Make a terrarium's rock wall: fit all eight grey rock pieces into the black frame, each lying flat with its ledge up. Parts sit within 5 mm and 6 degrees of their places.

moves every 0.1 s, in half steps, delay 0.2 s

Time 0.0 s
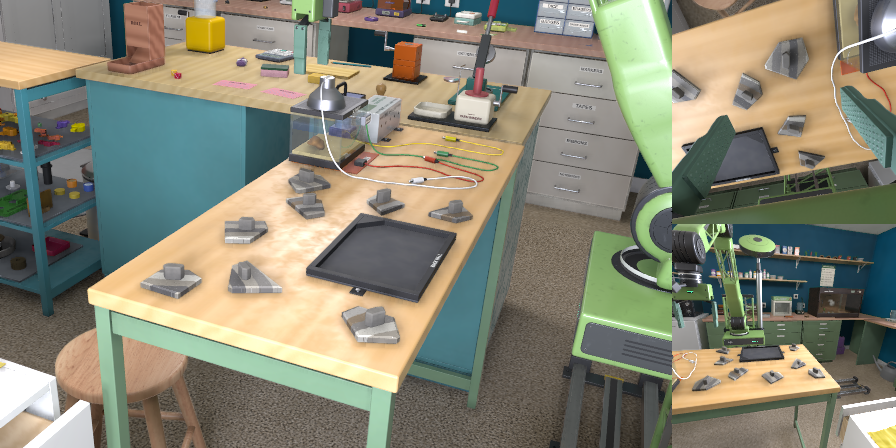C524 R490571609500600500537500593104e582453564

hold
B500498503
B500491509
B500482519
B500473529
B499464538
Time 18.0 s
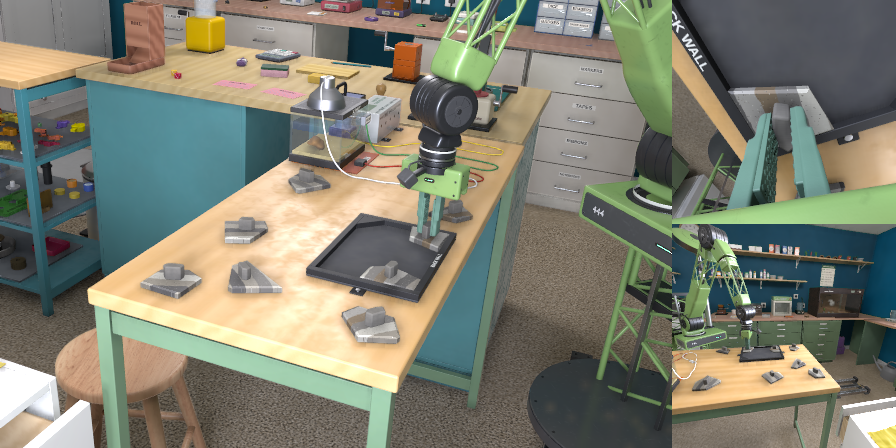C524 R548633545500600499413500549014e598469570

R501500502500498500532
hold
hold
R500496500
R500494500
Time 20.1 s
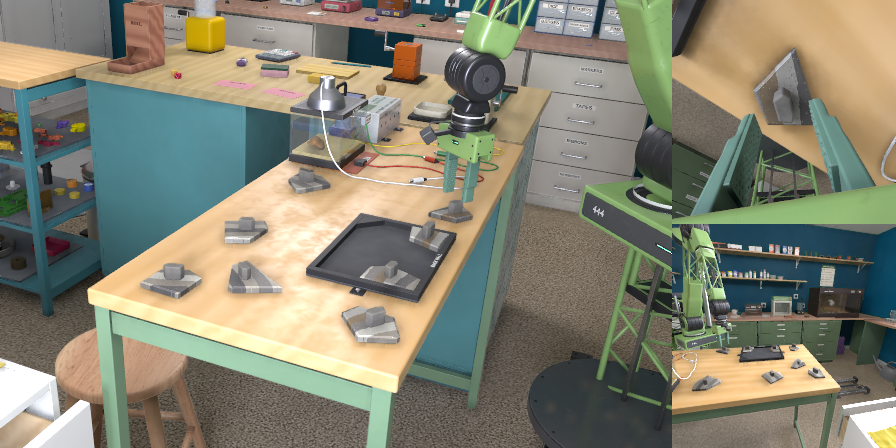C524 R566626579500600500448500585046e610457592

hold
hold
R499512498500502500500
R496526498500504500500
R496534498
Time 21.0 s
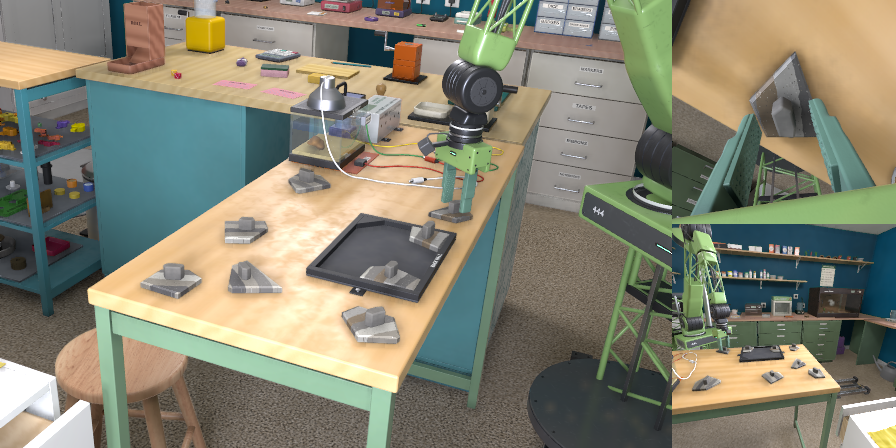C524 R565632578500600500449500586046e603460590

hold
hold
R500500500500500500462
hold
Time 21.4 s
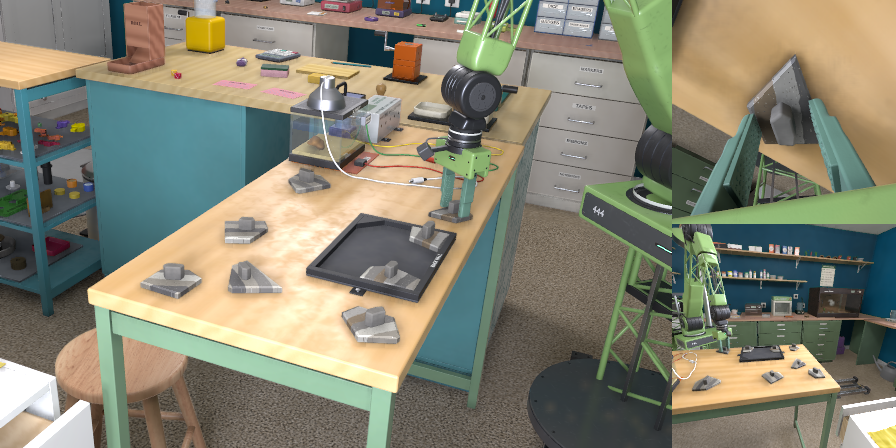C524 R565634578500600500449500586046e602462589

hold
hold
hold
hold
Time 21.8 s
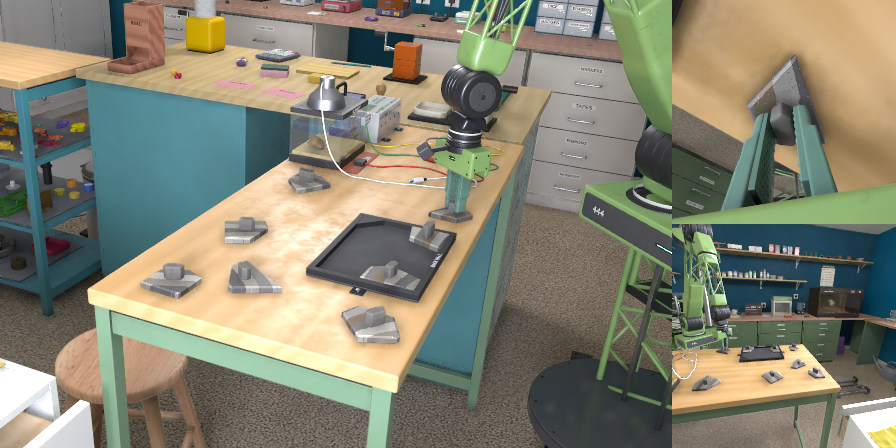C524 R565634578500600500449500586017e602462589

hold
hold
R500490500
R500474500
R501456497500504500500
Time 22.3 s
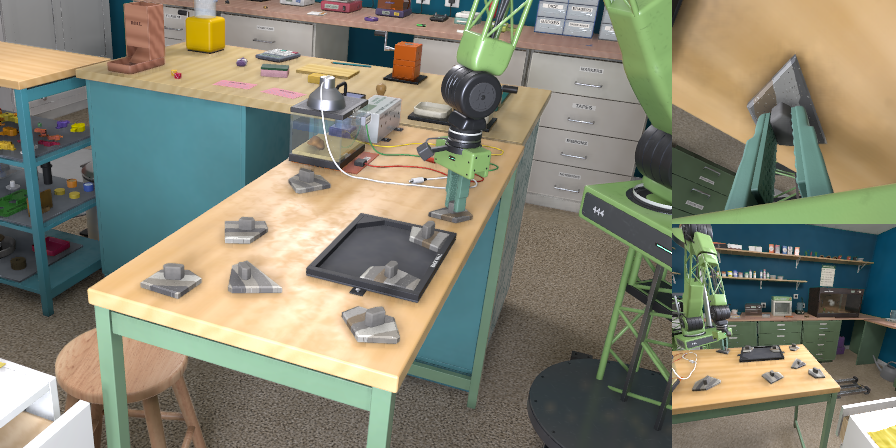C524 R565634578500600500449500586016e602462589

R498442492499510498500
R491442480499526498500
R485458465500546500500
R478478450500562500500
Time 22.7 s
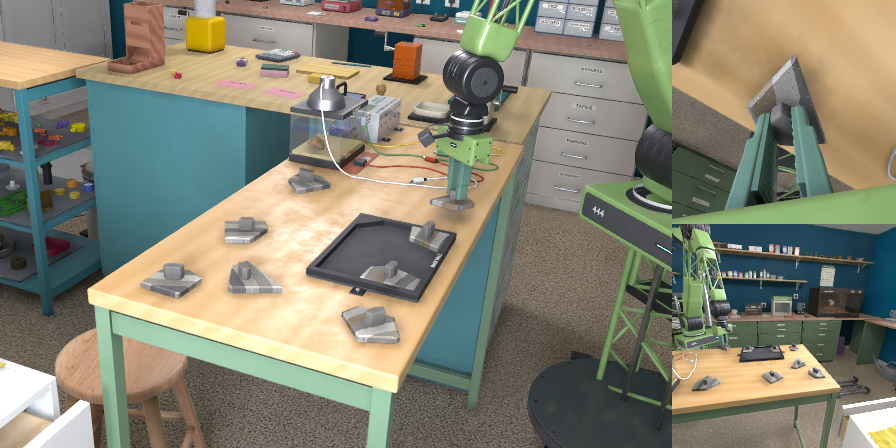C524 R565625578500600500452500588016e610457591

R476492447500570500500
R476498447500572500500
R475500445500572500500
R475500445500572500500
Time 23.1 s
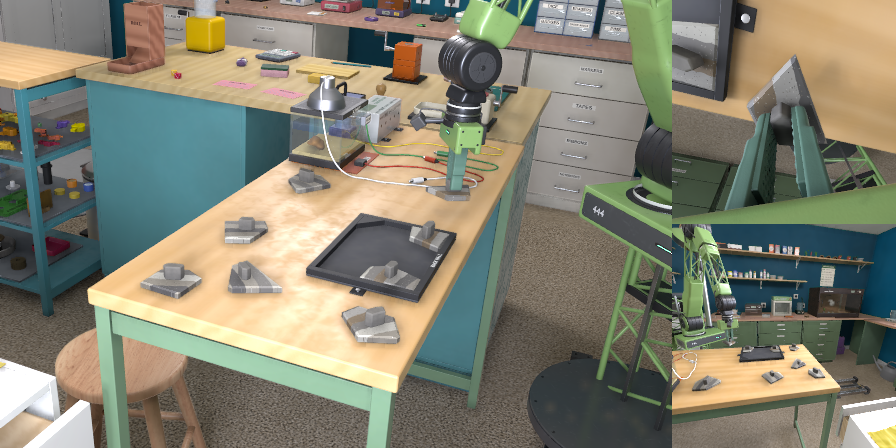C524 R561619568500600500493500600016e614455588

R475500445500572500500
R474500443498574501500
R474500443498574501500
R474500443500574500500
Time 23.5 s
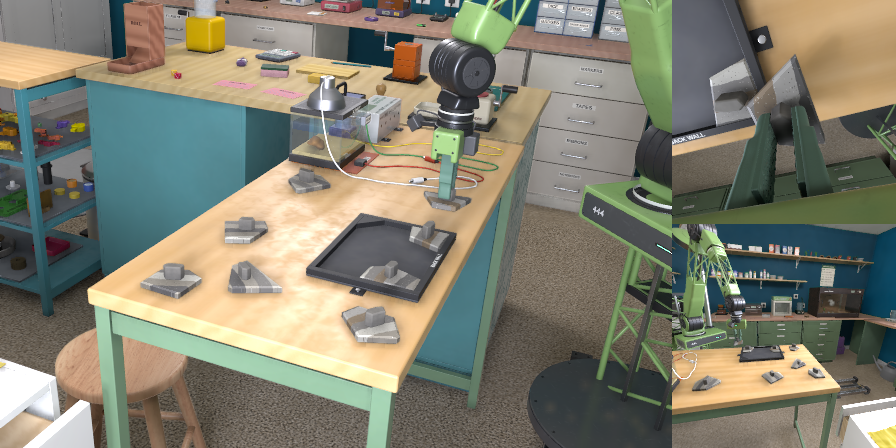C524 R555619556501600500545500589016e611458581

R474500443500576500500
R475500445501576502500
R474500443501576502500
R474500443500576500500
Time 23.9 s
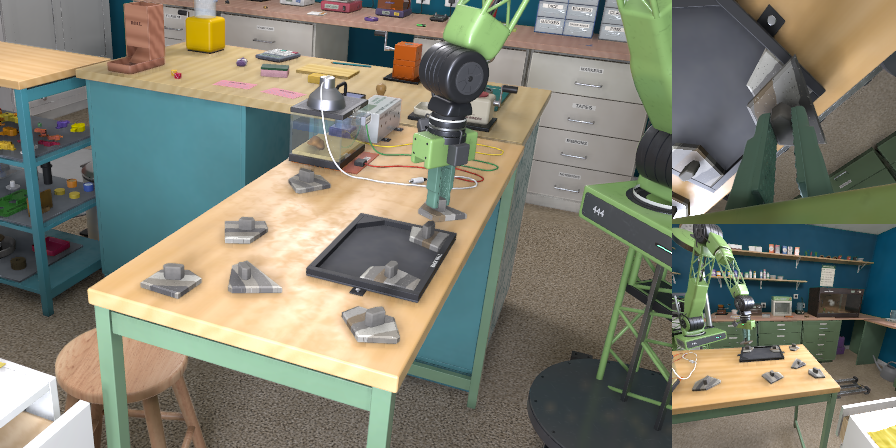C524 R550619544500600500586500551016e608461574

R474500443500574500500
R474500443498574501500
R475500440498570501500
R473500441500564500500
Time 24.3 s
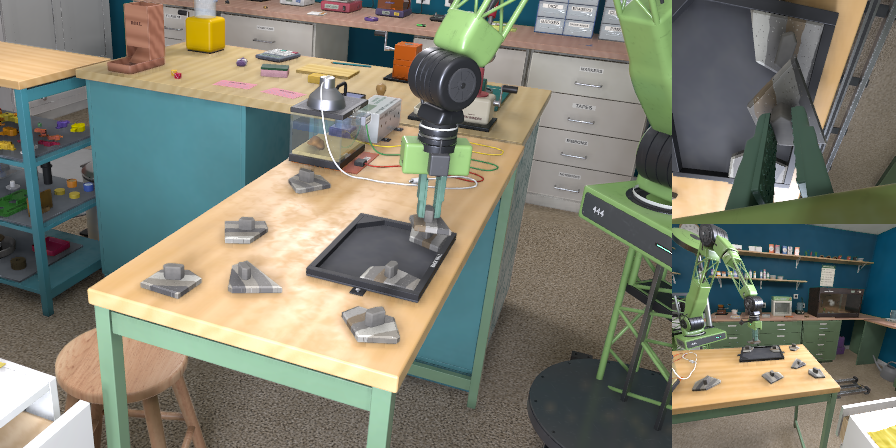C524 R544620532500600500600500497016e606465567

R478506450500546500500
R485512465500524500500
R492524482498510501500
R497538495
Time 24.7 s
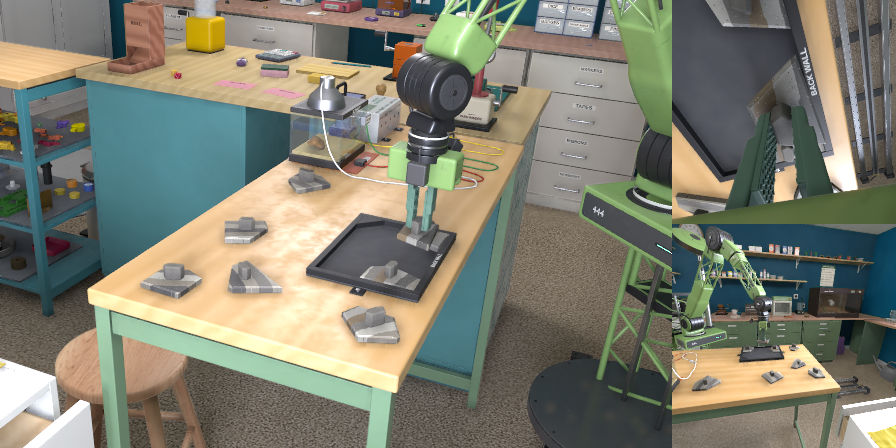C524 R539620520500600500589500454016e603469560

R500536500
R500526500
R500516500
hold
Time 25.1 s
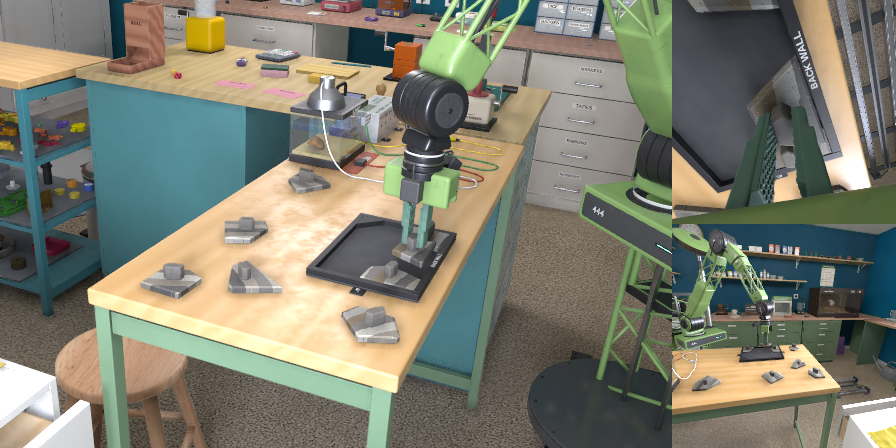C524 R538627518500600499586500450016e599473557

hold
hold
hold
R500502500502500499500
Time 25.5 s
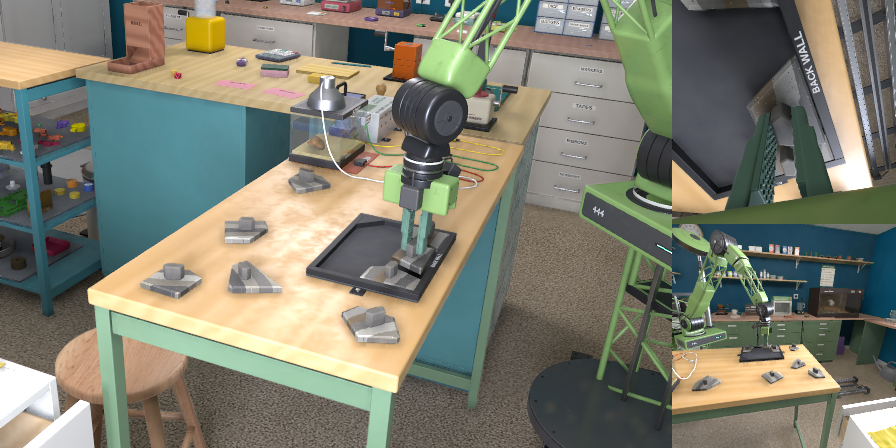C524 R538629517500600499587500450016e598474556

R499506503
R499510503
R501510502
R501510497
R500510496
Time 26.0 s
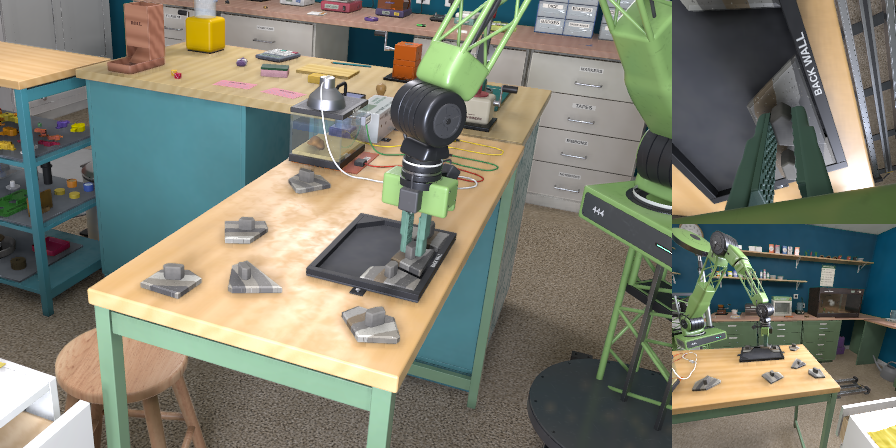C524 R538630518500600500587500450016e597475556

R500508496
R501508497
hold
hold
